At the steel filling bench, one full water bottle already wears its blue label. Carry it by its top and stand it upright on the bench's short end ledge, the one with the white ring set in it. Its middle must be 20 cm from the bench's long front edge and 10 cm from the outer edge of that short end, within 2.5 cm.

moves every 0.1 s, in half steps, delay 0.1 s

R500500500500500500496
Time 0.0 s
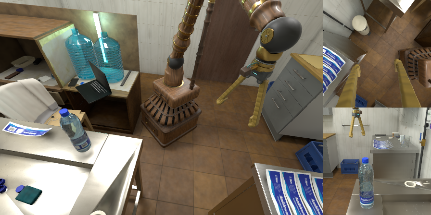C544 R587616364500600500439500580140

R492496499
R482494501498498502491
R460490500495496505500
R435484499491496507487
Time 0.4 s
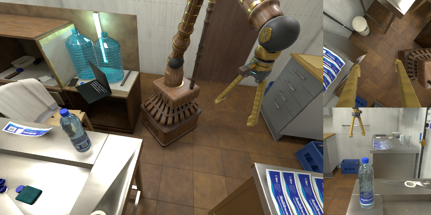C544 R584615364499600499439500579139

R413478501489494510500
R421482501491494509500
R458490500
hold
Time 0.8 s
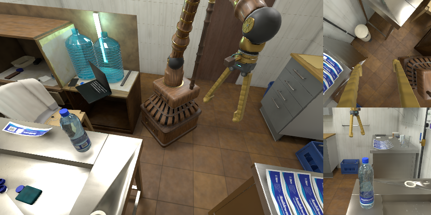C544 R569611364495600492436502577127

R500500500
hold
R500500500500500500496
R493498497
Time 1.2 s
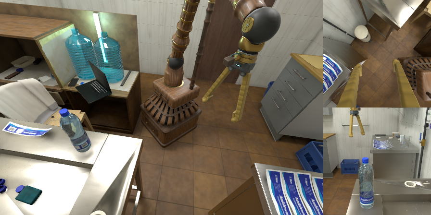C544 R568611364494599492436502577127

R483496492498500502493
R463492485497498505500
R442488478495496507490
R421484473491494507500
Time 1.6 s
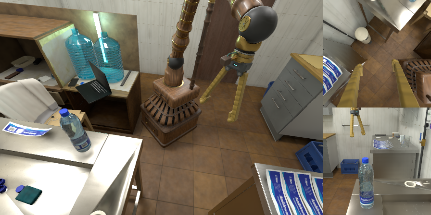C544 R562610362492599491435502576118

R405482470489494510497
R395482473489494510500
R392482478490494512496
R392480483490494512500
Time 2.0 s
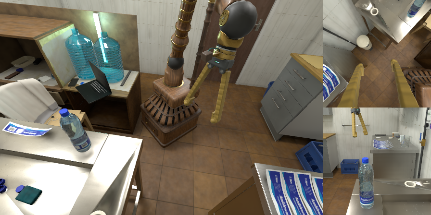C544 R542607355487598484431503573111

R393482485490494512496
R391484490488494512500
R390486494488494512497
R389484498488494514500
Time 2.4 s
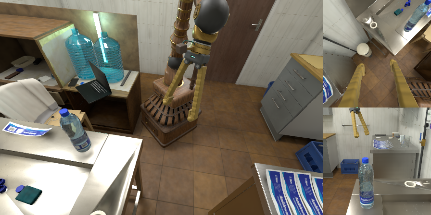C544 R522604353483596477428504569105

R391484500490494514496
R391484502490494512500
R389486504490496512496
R390488508490496512500
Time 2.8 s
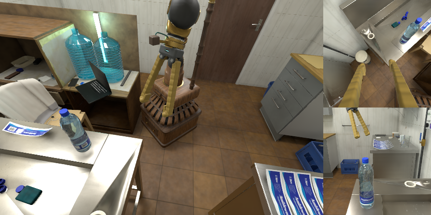C544 R495600353477592468424504565097

R390488510490494514497
R391488512488494514500
R391490512488494512496
R391490514490494512500
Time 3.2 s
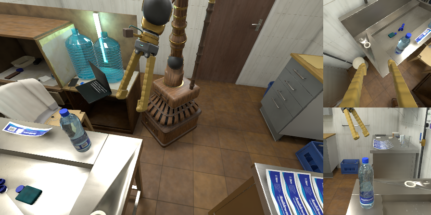C544 R471598355472587459421503561090

R391490516490496512496
R391494518490496512500
R391496518490494512497
R391496518490494514500
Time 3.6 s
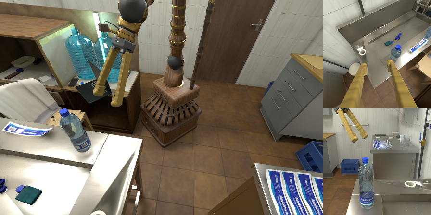C544 R448597358469582452418502557082

R391498518490496514500
R391502518491498509500
R389506516
R401512513
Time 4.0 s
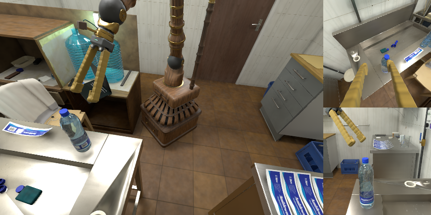C544 R425597362466576445416501554080

R422518505
R447518498
R471516494
R487512496
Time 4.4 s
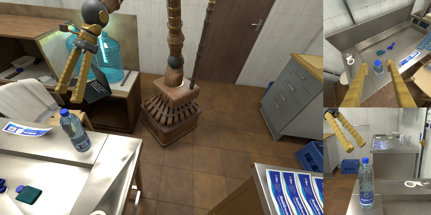C544 R410600362465576445416501554080

R495504497500500502500
hold
hold
R500502500500500500493
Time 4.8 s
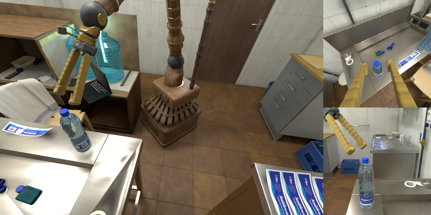C544 R409601361465576446416500554080

R497516490
R491532477500500500470
R485550464
R480558460500500500463
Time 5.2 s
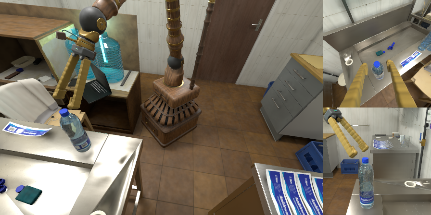C544 R407606358465576446416500554077

R483546468
R489528479
R495512491
R497504496
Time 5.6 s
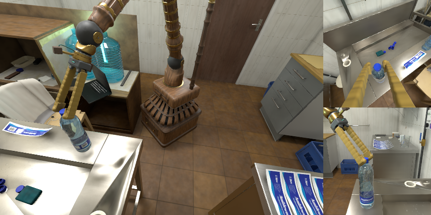C544 R404615352465576446416500554047

hold
R500498500498500500476
hold
hold
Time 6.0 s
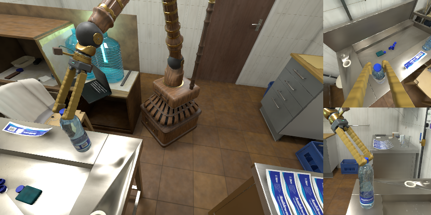C544 R404615352465576445416500554042

hold
hold
hold
R500500500
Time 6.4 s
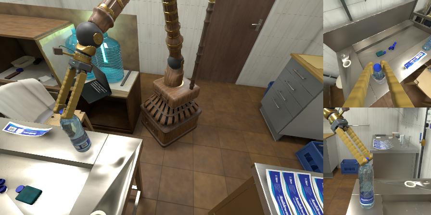C544 R404615352465576445416500554029

hold
hold
R500494500
R500484500
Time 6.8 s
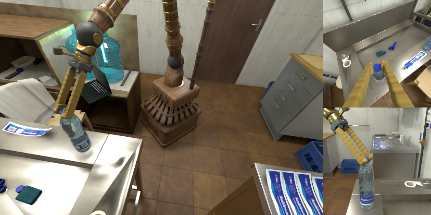C544 R404615352465576445416500554029

R500470500
R500456500
R502454502
R503462504
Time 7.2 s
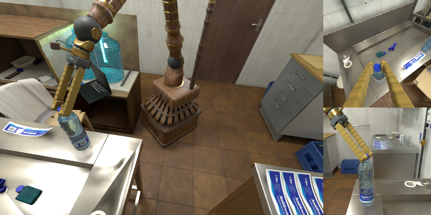C544 R404610352465576445416500554029

R500476502
hold
hold
hold
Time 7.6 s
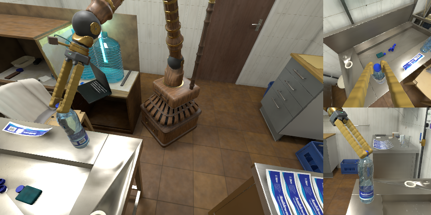C544 R404606352465576445416500554029

hold
R510490497
R523488489500498500500
R543484474500494500500
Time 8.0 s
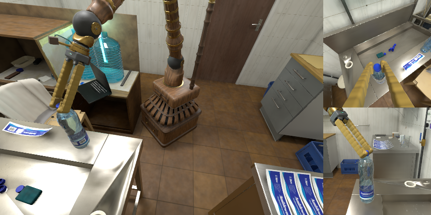C544 R405606351465576445416500554029

R561484461500492500500
R580484450500490498500
R587486445500488498500
R593490442500486498500
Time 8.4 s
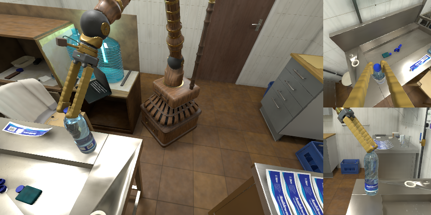C544 R419604342468576444413500549029

R593494442498486500500
R593496442498486500500
R589500443500486498500
R574514453500488498500
